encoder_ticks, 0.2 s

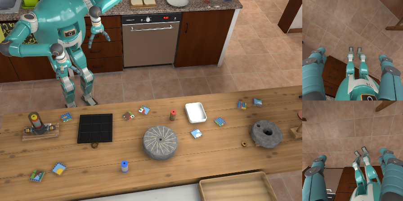R joints 102 70 -68 97 -76 90 -7, 513 -206 121, -3 13 -99, -53 -84 -9, 126, tips 0 -75 146, 12 74 147, -12 74 147. L joints 134 59 -87 107 -63 87 -16, 431 84 204, 0 0 -100, 0 -100 0, 126, tips 0 75 145, 12 -74 147, -12 -74 147. Torso joints 426. Base. Camera 1763 -605 1338, -48 43 -76, 63 77 4
3214,2842,1279,3151,1183,3073,1974,126,0,-75,146,12,74,147,-12,74,147,3567,2719,1059,3263,1333,3038,1870,126,0,75,145,12,-74,147,-12,-74,147,426,0,0,2048

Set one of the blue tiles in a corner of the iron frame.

3272,2805,1222,3139,1167,3077,1891,126,0,-75,146,12,74,147,-12,74,147,3569,2719,1060,3263,1334,3039,1871,126,0,75,145,12,-74,147,-12,-74,147,425,0,0,2048
